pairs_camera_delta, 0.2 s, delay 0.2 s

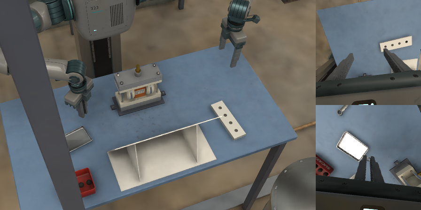R -309 32 1719, -4 59 81, 47 -70 54, 12. L 298 -212 1782, -4 59 81, 36 76 -54, 98. Base. Camera 2420, 3 -59 -81

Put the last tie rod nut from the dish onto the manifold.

R: position x=+37 y=-53 z=-4 rotation rx=+2.1 ry=-29.5 rz=-40.1 grip=-5 | L: position x=+0 y=+0 z=+0 | base forward=+0 left=+0 turn_left=+0.0
